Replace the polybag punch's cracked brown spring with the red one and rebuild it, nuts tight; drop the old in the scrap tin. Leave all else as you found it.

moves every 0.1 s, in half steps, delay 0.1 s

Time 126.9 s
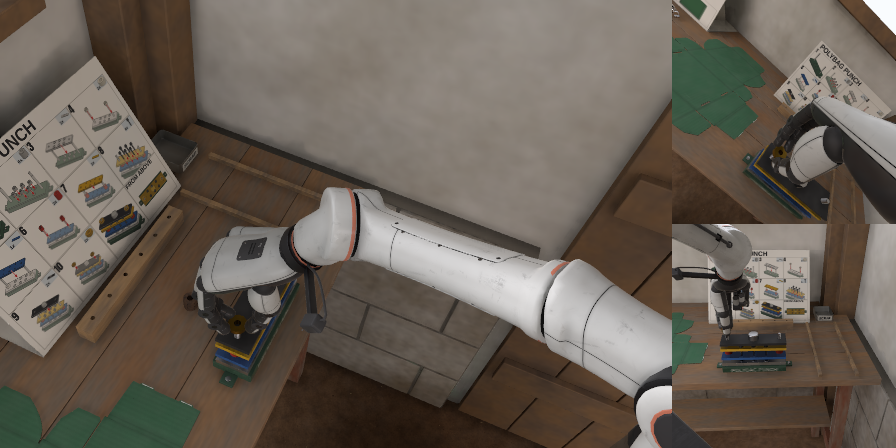C551 R491714368500600500402500520018t521546677i534585679m509585677r486560580l469560573e591611298

hold
hold
hold
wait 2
R500508500
R500518500
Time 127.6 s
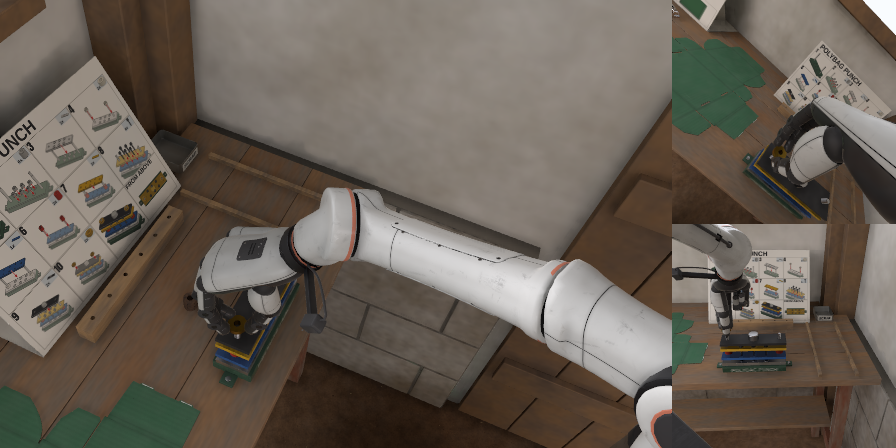C551 R491714368500600500402500520017t522546676i534585679m509585677r486561579l469560573e591611298

R501522498
R503518499
R503510499
hold
hold
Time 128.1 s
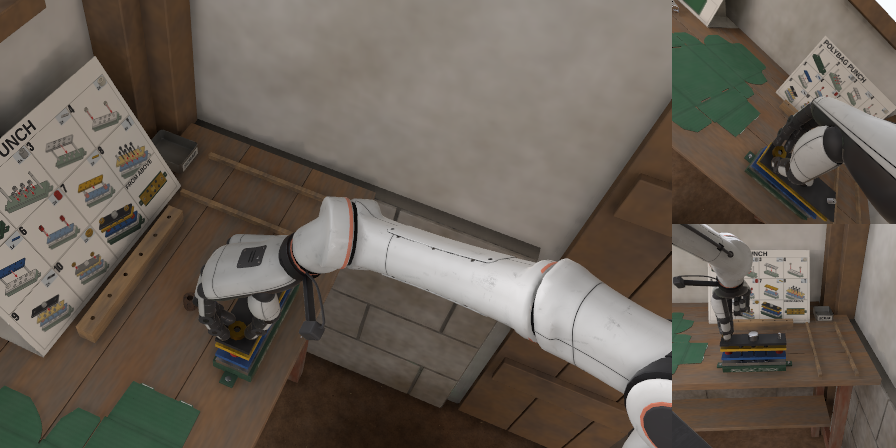C551 R491719368500600500402500520018t522546676i534585679m509585677r486561579l469560573e589611300

hold
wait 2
R501498498500514500500
R501500498500528500500
R501500498502534501500
R501500498503534499500
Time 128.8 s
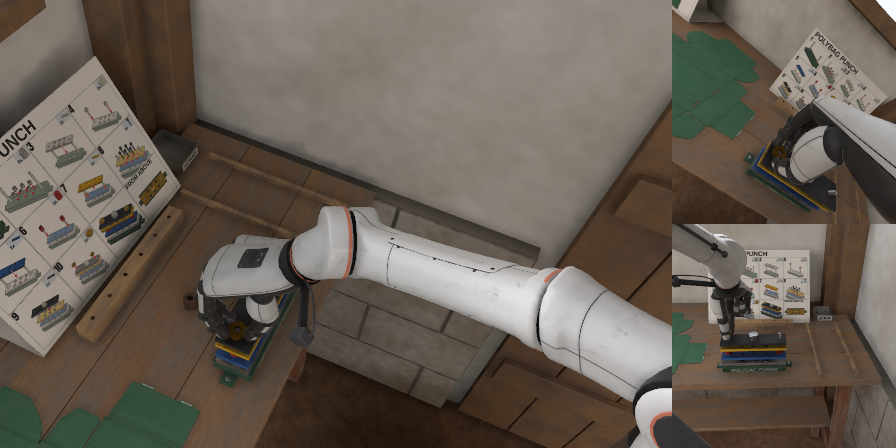C551 R491719368500600499406500533018t521546676i534585679m509585677r486561579l469560573e591611298

R501500498501534498500
R503500499501534498500
R503500499503534499500
R501500498503534499500
R501500498501532498500
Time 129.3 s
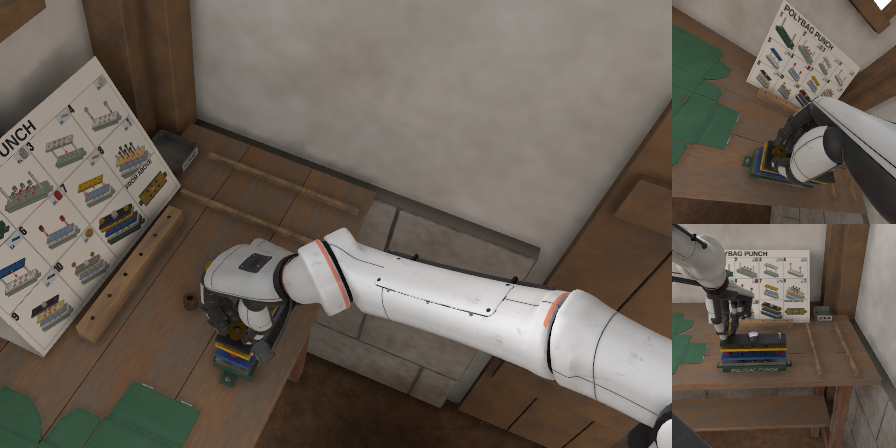C551 R491719368500600500421500562017t522546676i534585679m509585677r486561579l469560573e593610294

R502500501501532498500
R502502501501532498500
R500502500501532498500
R502500501501528498500
R502500501500516500500
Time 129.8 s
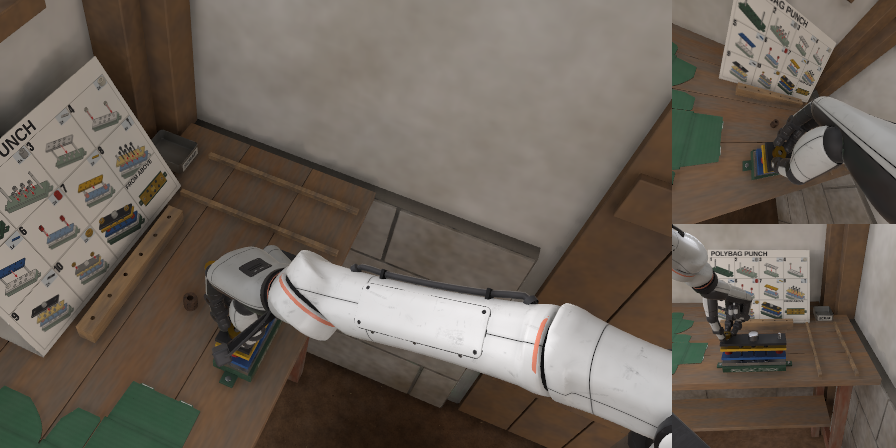C551 R490719368500600500443500582018t522546676i534585679m509585677r486561579l469560573e592610293

R502500501500506500500
hold
Rt501516496i498489497m500496499
Rt501511497i499493498m500497499
Rt500503500i500498500m500499500
Rt500499500i500501500m500501500
Rt500499500i499502500m500502500
Rt500499499i499502499m500502499
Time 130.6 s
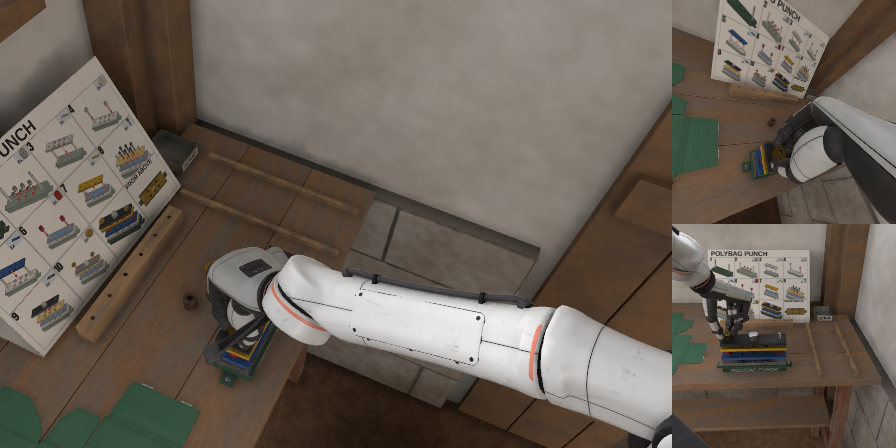C551 R490719368500600500447500585020t522544677i535586679m509585678r486561579l469560573e592610293

Rt500498500i500502500m500503500
R501500498t500495499i500508499m500506500r500499502l500499502
Rt500495500r500495505l501497507
Rt500499500i499504500m500504501r500497508l501498505
Rr500499505l502497505
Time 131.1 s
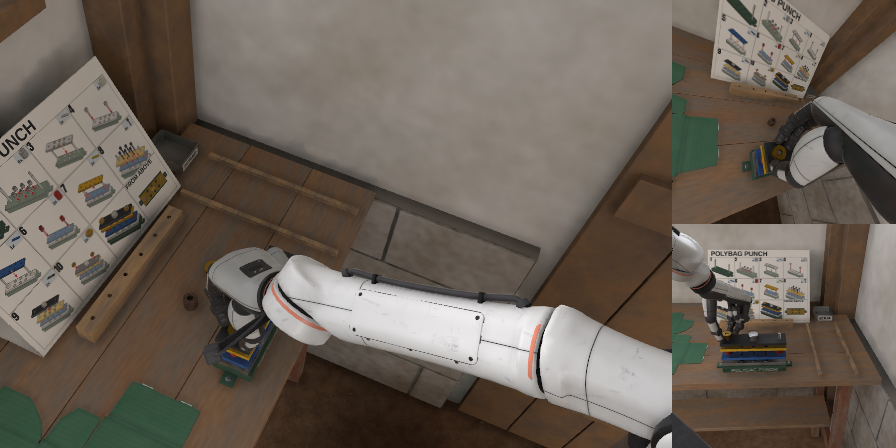C551 R491720368500600500447500585032t522539676i534594678m509591677r486559582l469558575e591610293

R499498502i500498500r500500503l501498504
R492498508r500500503l501498504
R484500511500498500500t499500500r500500503
R477500503500496500500r500500503l500500502
R472498499502492501500t500503500r500500503l500501502
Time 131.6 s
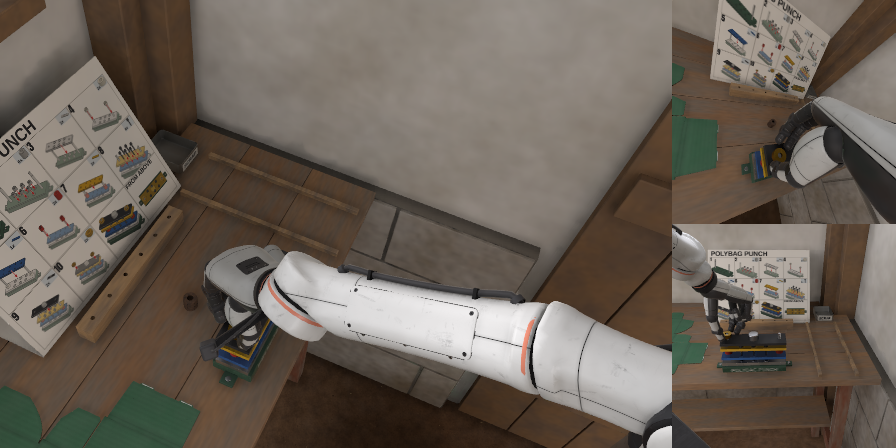C551 R489720370500600499447501585035t521537677i534593678m509593678r486557590l470555583e590611294

R470498504502490501500t502507499r500500503
R474498515502492501500t502509499
R481498524502492501500t501511498
R492498529499490502500t498512498
R504498530499490502500t495510498
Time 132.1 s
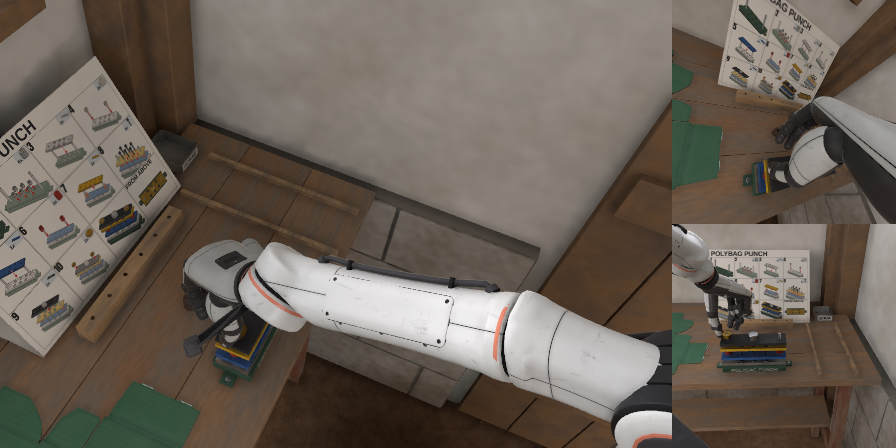C551 R482720372501600500441500581035t526536677i534593678m509593678r486557593l470556585e585612298

R517498527502490501500t493505499
R525498518502490501500t492500500
R530498507500490500500t494496500
R530500496500490500500t495493501
R528500486500492500500t497491501
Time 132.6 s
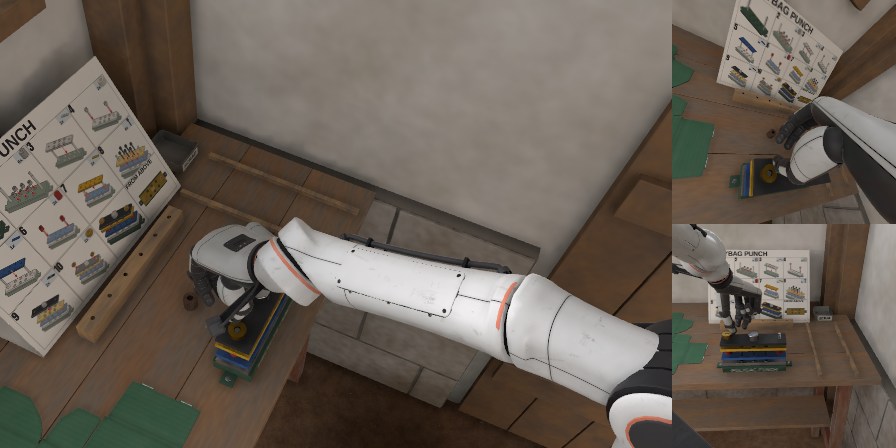C551 R485719377500600500434500575022t520550675i534593678m509593678r486557593l470556585e586612299

R521500477500492500500t499489502
R512502468500490500500t502489502
R500502465500490500500t504490502
R488500467500492500500t506494502
R479498473498492499500t507498501
